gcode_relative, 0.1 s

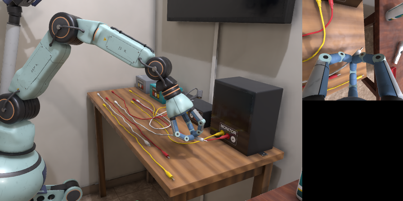R 491 -468 75, 31 -44 -85, -56 -80 21, 1, tips 0 -9 133, 5 3 130, -8 6 134. Base. Camera 45 -1046 436, 42 85 -31, 90 -44 1

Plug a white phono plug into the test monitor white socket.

G91 G1 X9.8 Y-0.3 Z0.0 A0.4 B-0.9 C6.1 S0.3
M100 (thumb) 0.0 1.0 -1.0
M100 (index) -1.1 -1.0 0.0
M100 (middle) 1.0 -1.0 0.0
